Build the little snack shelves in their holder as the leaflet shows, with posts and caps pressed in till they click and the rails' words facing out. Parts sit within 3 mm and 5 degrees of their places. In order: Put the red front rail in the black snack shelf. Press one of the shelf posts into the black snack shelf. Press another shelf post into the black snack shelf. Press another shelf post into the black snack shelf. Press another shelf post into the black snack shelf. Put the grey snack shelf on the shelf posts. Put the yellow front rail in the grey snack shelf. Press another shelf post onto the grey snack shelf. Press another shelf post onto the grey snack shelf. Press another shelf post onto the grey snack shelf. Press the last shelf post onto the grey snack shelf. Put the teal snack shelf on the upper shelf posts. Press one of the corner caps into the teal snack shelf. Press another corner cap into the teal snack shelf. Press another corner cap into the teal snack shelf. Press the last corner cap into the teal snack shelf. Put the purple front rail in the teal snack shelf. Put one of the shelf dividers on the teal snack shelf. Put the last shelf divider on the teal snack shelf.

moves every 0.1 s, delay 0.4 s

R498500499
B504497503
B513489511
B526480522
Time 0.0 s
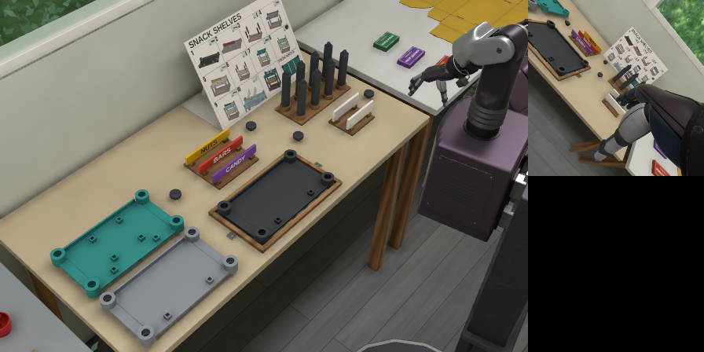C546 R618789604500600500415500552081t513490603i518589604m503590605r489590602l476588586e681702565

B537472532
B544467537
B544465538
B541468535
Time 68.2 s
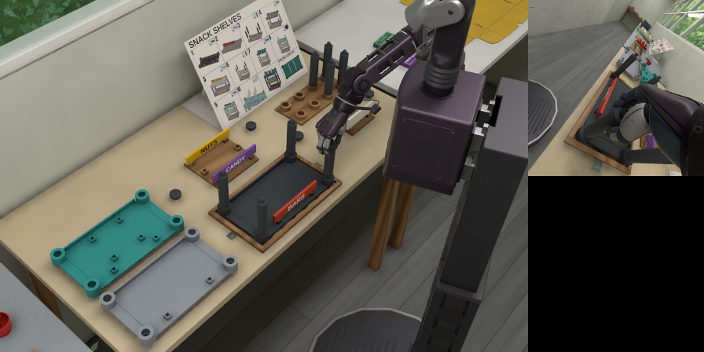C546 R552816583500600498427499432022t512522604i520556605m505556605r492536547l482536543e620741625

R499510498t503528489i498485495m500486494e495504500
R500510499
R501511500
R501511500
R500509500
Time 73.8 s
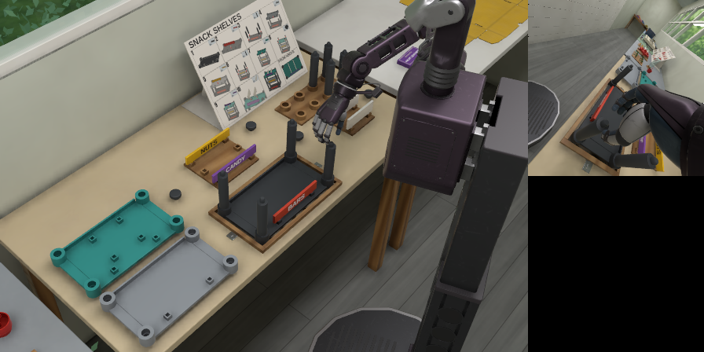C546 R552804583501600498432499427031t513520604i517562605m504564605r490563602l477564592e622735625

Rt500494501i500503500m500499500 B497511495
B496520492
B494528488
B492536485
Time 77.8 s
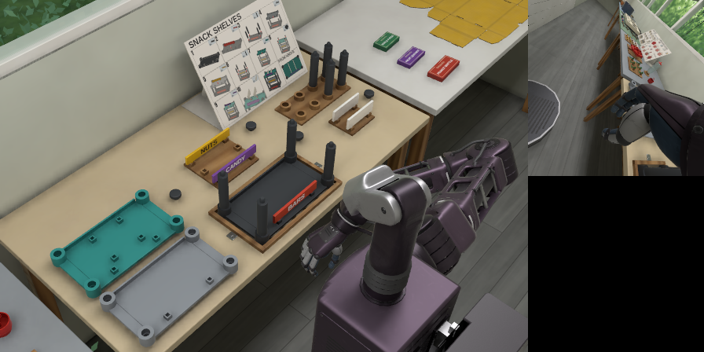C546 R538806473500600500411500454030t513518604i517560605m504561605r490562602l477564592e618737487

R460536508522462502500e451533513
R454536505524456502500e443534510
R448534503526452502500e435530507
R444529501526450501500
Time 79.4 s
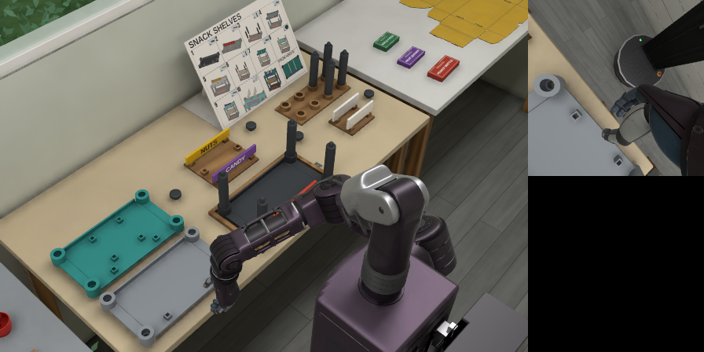C546 R474834477438571534562570464030t513518604i517561605m504561605r490562602l477564592e543763486

hold
hold
R501500499
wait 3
R498503500
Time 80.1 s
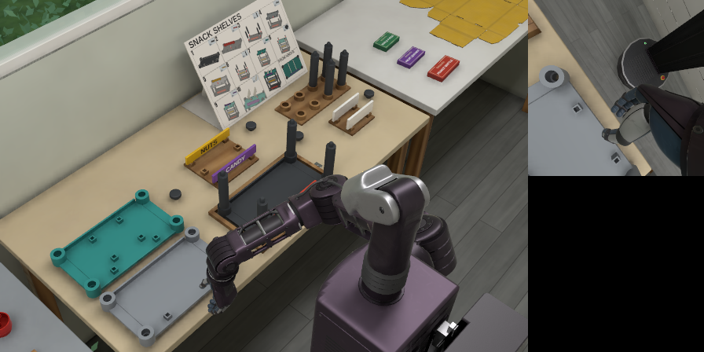C546 R473834476438571533563570467030t513518604i517561605m504561605r490562602l477564592e543762486

R495508502499499499500
R491515505498498497500
R487520507497497495500
R487521508498497495500
R490519506499498497500
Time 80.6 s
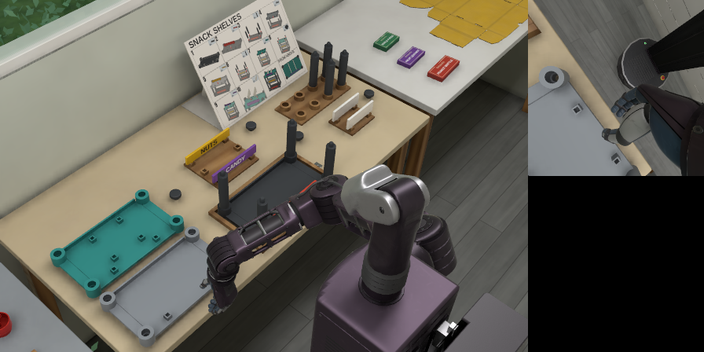C546 R473834477438571533563570467030t513518604i517561605m504561605r490562602l477564592e542763485

R494515504499499498500
R497512502500499499500
R499506500
hold
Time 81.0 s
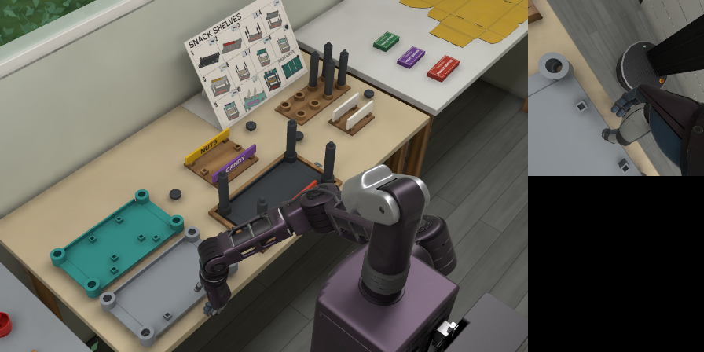C546 R469842480441576529568565467030t513518604i517561605m504561605r490562602l477564592e535766479

Rm500503501
Rm499504501
hold
R497500501m499505501
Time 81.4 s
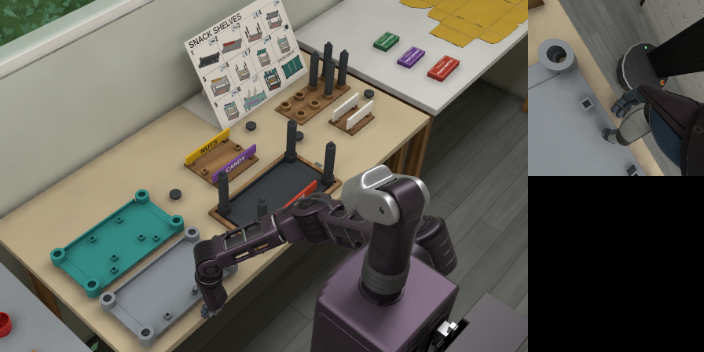C546 R468846481442577527569564467029t513518604i517561605m504558604r490562602l477564592e533767477

R494499504
R490498507m500506502
R488499509
R490499507501501501500
R495499503504502502500
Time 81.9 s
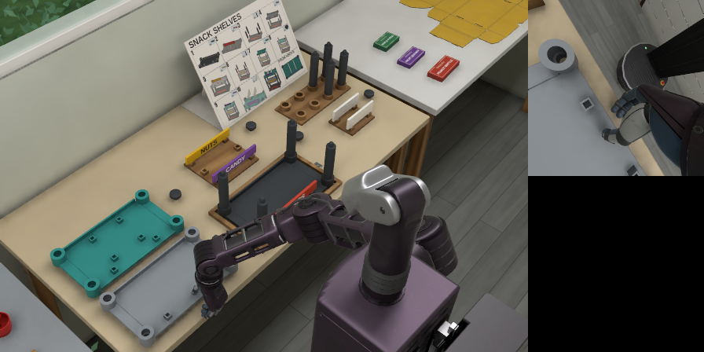C546 R467846481442577527569564467030t513518604i517561605m503560605r490562602l477564592e533767477

R499497500508503503500
R500495498512505505500m500501500
R500494497513508505500
R500494497511513506500m500499499
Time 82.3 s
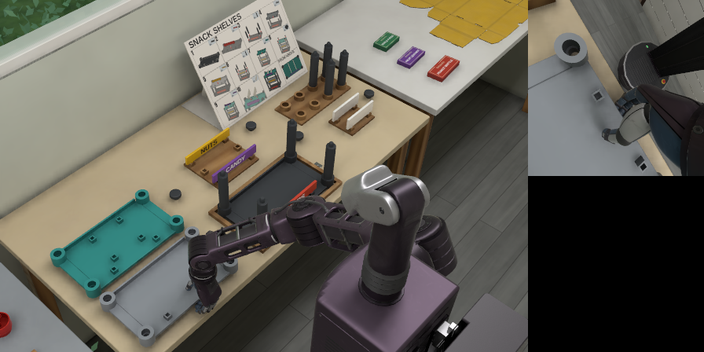C546 R464845484442576529568565467032t513518604i517562605m503563606r490562602l477564592e530767475

R500495497510517505500m500498499
R500497497509519505500i501497500
R500498497508519505500i501496500m500498500
R500498497508519505500
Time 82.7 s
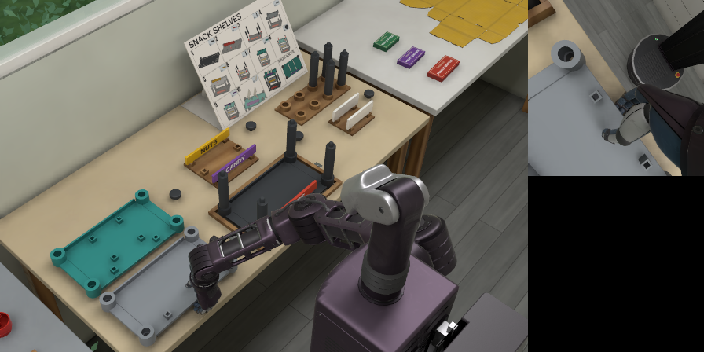C546 R464843484441566546561574471033t513518604i517563605m503563606r490562602l477564592e531767476

R499497497508519505500
R499497498508519504500i499496500
R499497498508518504500
R499498498507517504500
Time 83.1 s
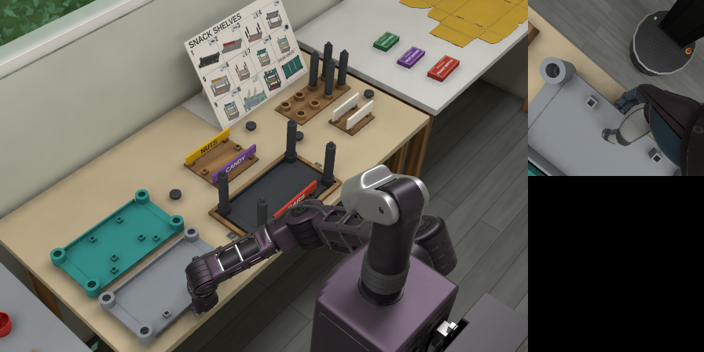C546 R464843485452556567547581466031t513518604i518562605m503561605r490562602l477564592e529769472

R500498498506514504500
R500498498504510503500i500496499
R500499499502505503500
R501499500500502504500l500499500
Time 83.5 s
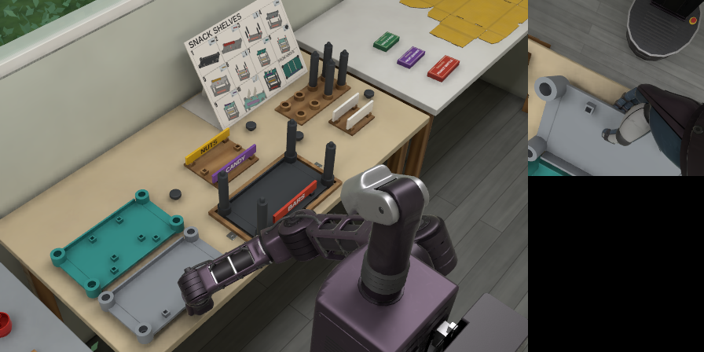C546 R464841485467546582534587465031t513518604i518561606m503561605r490562602l477564592e525770466

R502500500498499507500
R503501501496498511500
R503502502495495513500i500499500
R503501502495493514500
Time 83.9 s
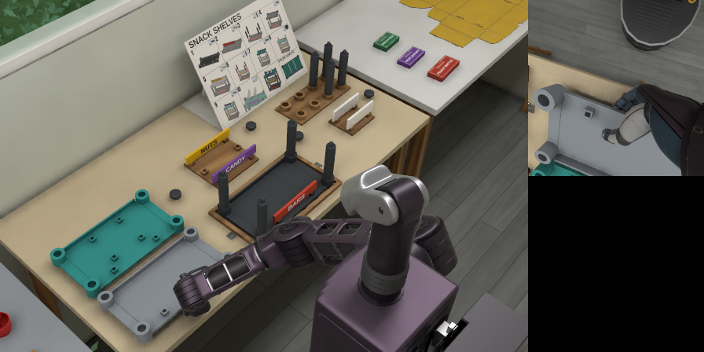C546 R464841485473542587526590465030t513518604i518560605m503561605r490562602l477564592e524771465

R502500502497489512500i500502500
R501499502501484508500i500502500l501498500
R499498502504481505500i500502500e514494516
R498497502505480504500
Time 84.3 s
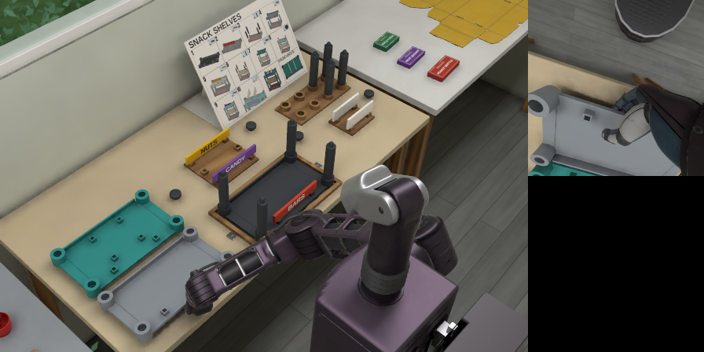C546 R465842486462541583514591461029t513518604i518558605m503561605r490562602l477564592e532772472

R498496502505480504500t500505500i500495500m500495500r500495500l500499500
R499496502506481504500i500495500
R500496501509485505500i500495500m500495500r500499500
R500496498514493506500i500499500m500499500r500498499
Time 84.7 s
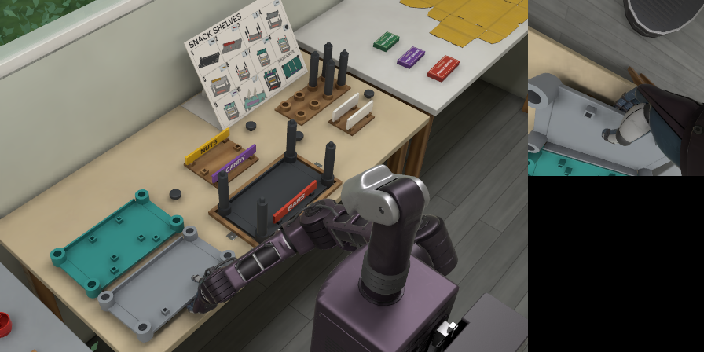C546 R464841486440535572514593467030t513518604i518560605m503561605r490562602l477564592e539771478

R500496497516498508500t500510497i500495498m500497498r500497499l500499500
R499497496516500510500t502521493i499489496m501494497
R500498498512501509500t503530486i499482494m501490496r500496499l500498500
R500499498508501508500t503522489r500496499l500498500
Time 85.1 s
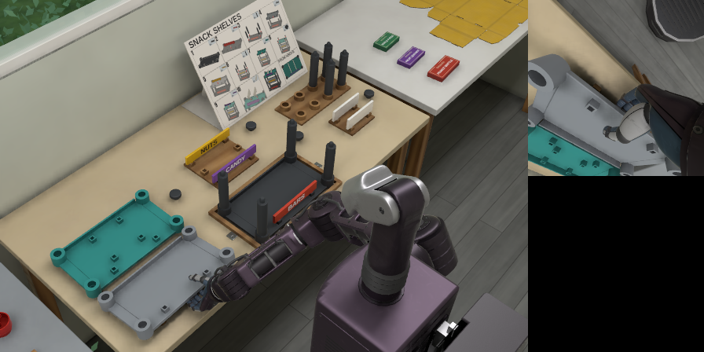C546 R463840487425522562513597481022t513522604i518557606m503558606r490559602l477563592e543771480

R500498499505500505500t502519490i500483494m500491497l500498500
Ri500482493m500490497l500498500
R500499499501500501500t503520489i499481493r500498500
Rt503522488l500498500
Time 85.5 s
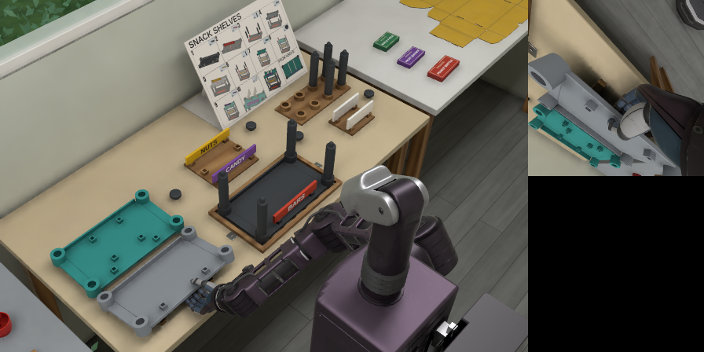C546 R463839487424503565502600498006t514536601i517554604m504554604r490555601l477561592e544776477

Rr500498500
hold
hold
Rr500497499l500498500
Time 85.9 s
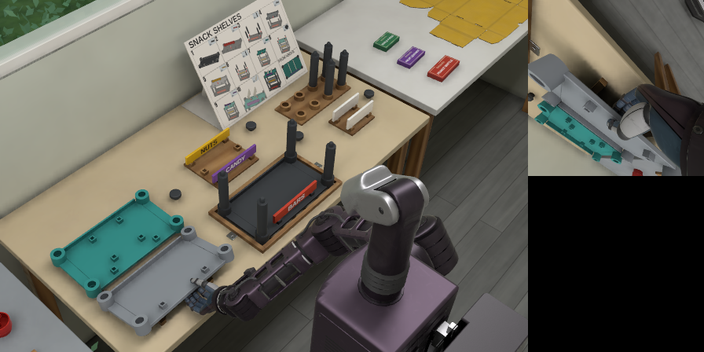C546 R463839487424500565500600500006t514534602i517552604m504553604r490553601l477559592e544777476

hold
R500497499
hold
R500498499
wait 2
R500498498502500502500
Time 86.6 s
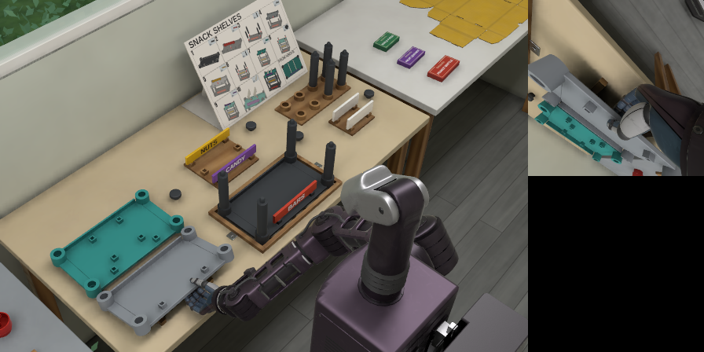C546 R463838487424500565500600500006t513534602i516552604m504553604r489552601l477557592e544777476

R501496497503500504500
R502494497505500506500
R503492497507500509500i501484494m500492498r500498500l500499500
R503490496510500512500
R504488495512500514500
R505485493513500515500t503522488i500486495m500492497l500499500
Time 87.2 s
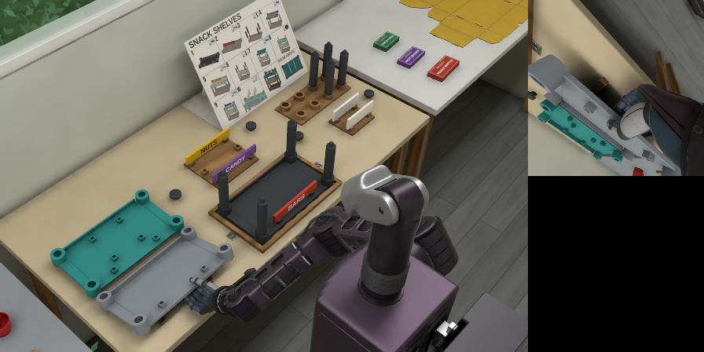C546 R463838487424496565497600502006t513534602i516552604m504553604r489552601l477557592e545778476

R507484492512500515500t503520490i499488496
R508484491511500513500t502519490i499489496m500493497r500499500
R508486492510500511500t502519491
R505488494508500509500t503520490l500499500e506508493
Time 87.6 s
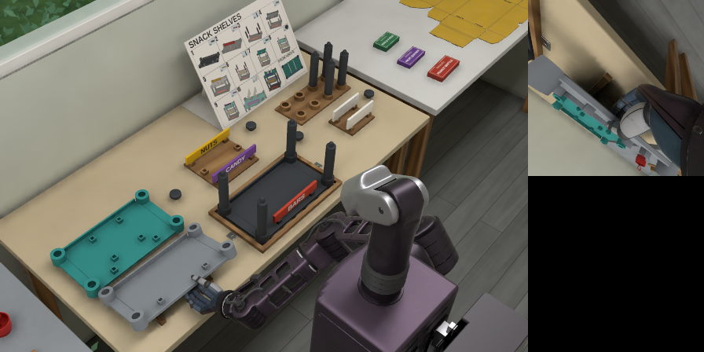C546 R464834486426477563483597515008t513532603i518551604m503554605r489552602l477556592e547781473

R503492496505500507500t504524487i500487495m500492497r500498499e506508493
R502495498t504526486i500486495m501491497
Rt504526485i499485495l499499500
Rt504527485
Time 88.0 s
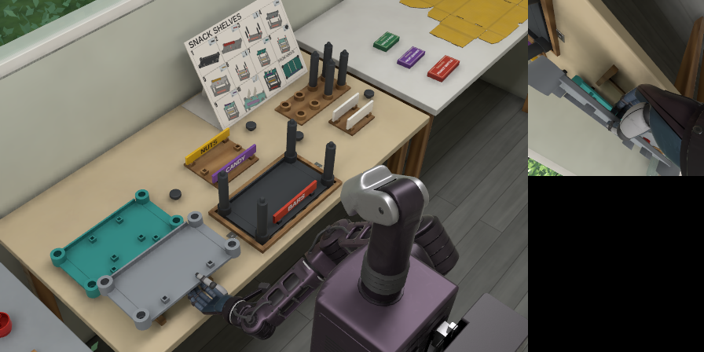C546 R467828483431458559468591527009t513532603i517552604m503554605r489553602l478555592e550784471

Rr501498500l500499500
Rt504526485m500490497l500498500
R500496499502500502500t504525486
R501492501t504524487i500486495m500491497
